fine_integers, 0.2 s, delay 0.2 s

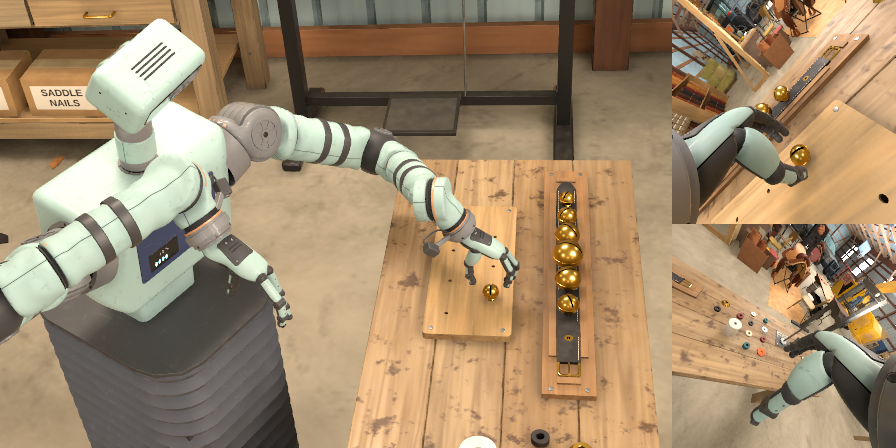R 437 -142 1178, 0 0 -100, 100 0 0, 81, tips 13 -10 103, 18 89 104, 3 90 105. L 500 365 860, 0 0 -100, -88 -47 0, 49, tips 12 -9 104, 18 -70 105, 3 -70 105. Base. Camera 1243 -840 2123, -53 58 -61, 79 61 -11
43733,-14199,117835,-22204,-22221,41,8060,1261,-1034,10330,1783,8898,10428,339,8962,10529,50017,36506,85969,26953,-16140,17,4858,1236,-879,10411,1770,-6977,10512,309,-7017,10535,0,0,0

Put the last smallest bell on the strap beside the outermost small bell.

43756,-14211,117820,-22206,-22220,49,8060,1258,-1031,10331,1784,8896,10429,337,8961,10529,50098,36557,83800,26946,-16139,11,2149,1238,-2366,10419,1769,-5545,10519,311,-5582,10542,-5,-6,-3
